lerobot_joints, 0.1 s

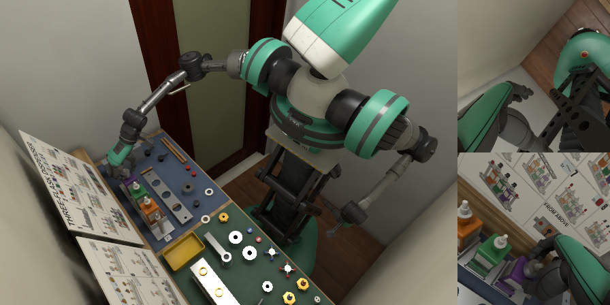R joints 51 68 -55 91 62 -53 23, 548 -390 1000, -1 -1 -100, 100 2 -1, 36, tips 15 21 124, 24 72 126, 6 72 125, -10 40 65, -21 39 58. L joints -57 16 9 136 -149 103 -89, 26 209 834, -37 -74 -56, 25 -66 71, 96, tips 15 12 123, 21 -106 124, 4 -106 125, -13 -107 122, -28 -104 102. Torso joints 368. Base. Camera 716 331 1846, -45 -47 -76, -72 70 0
{"right_j1.pos": 51.1, "right_j2.pos": 68.0, "right_j3.pos": -55.0, "right_j4.pos": 91.1, "right_j5.pos": 62.1, "right_j6.pos": -53.4, "right_j7.pos": 22.6, "right_grip.pos": 37, "right_thumb_x.pos": 14.7, "right_thumb_y.pos": 21.4, "right_thumb_z.pos": 124.2, "right_index_x.pos": 23.8, "right_index_y.pos": 72.0, "right_index_z.pos": 125.6, "right_middle_x.pos": 6.3, "right_middle_y.pos": 72.0, "right_middle_z.pos": 125.0, "right_ring_x.pos": -9.9, "right_ring_y.pos": 40.5, "right_ring_z.pos": 65.4, "right_little_x.pos": -21.5, "right_little_y.pos": 38.9, "right_little_z.pos": 58.4, "left_j1.pos": -56.8, "left_j2.pos": 16.5, "left_j3.pos": 9.3, "left_j4.pos": 135.5, "left_j5.pos": -148.9, "left_j6.pos": 103.1, "left_j7.pos": -88.7, "left_grip.pos": 100, "left_thumb_x.pos": 15.1, "left_thumb_y.pos": 12.0, "left_thumb_z.pos": 123.1, "left_index_x.pos": 21.1, "left_index_y.pos": -105.7, "left_index_z.pos": 124.2, "left_middle_x.pos": 4.0, "left_middle_y.pos": -106.2, "left_middle_z.pos": 125.3, "left_ring_x.pos": -12.6, "left_ring_y.pos": -106.9, "left_ring_z.pos": 121.5, "left_little_x.pos": -28.2, "left_little_y.pos": -104.4, "left_little_z.pos": 102.2, "t1.pos": 368.1, "forward.pos": 0.0, "left.pos": 0.0, "turn_left.pos": 0.0}

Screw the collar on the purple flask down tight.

{"right_j1.pos": 52.9, "right_j2.pos": 66.9, "right_j3.pos": -55.1, "right_j4.pos": 82.3, "right_j5.pos": 84.6, "right_j6.pos": -51.4, "right_j7.pos": -15.0, "right_grip.pos": 34, "right_thumb_x.pos": 14.7, "right_thumb_y.pos": 23.4, "right_thumb_z.pos": 124.2, "right_index_x.pos": 23.8, "right_index_y.pos": 69.0, "right_index_z.pos": 125.6, "right_middle_x.pos": 6.3, "right_middle_y.pos": 70.0, "right_middle_z.pos": 125.0, "right_ring_x.pos": -10.1, "right_ring_y.pos": 40.5, "right_ring_z.pos": 65.8, "right_little_x.pos": -21.4, "right_little_y.pos": 38.9, "right_little_z.pos": 59.9, "left_j1.pos": -56.7, "left_j2.pos": 16.5, "left_j3.pos": 9.2, "left_j4.pos": 135.2, "left_j5.pos": -149.0, "left_j6.pos": 103.0, "left_j7.pos": -88.7, "left_grip.pos": 100, "left_thumb_x.pos": 15.0, "left_thumb_y.pos": 12.0, "left_thumb_z.pos": 123.1, "left_index_x.pos": 21.1, "left_index_y.pos": -105.6, "left_index_z.pos": 124.2, "left_middle_x.pos": 4.0, "left_middle_y.pos": -106.2, "left_middle_z.pos": 125.3, "left_ring_x.pos": -12.6, "left_ring_y.pos": -106.9, "left_ring_z.pos": 121.5, "left_little_x.pos": -28.2, "left_little_y.pos": -104.4, "left_little_z.pos": 102.2, "t1.pos": 369.4, "forward.pos": -0.1, "left.pos": 0.0, "turn_left.pos": 0.0}
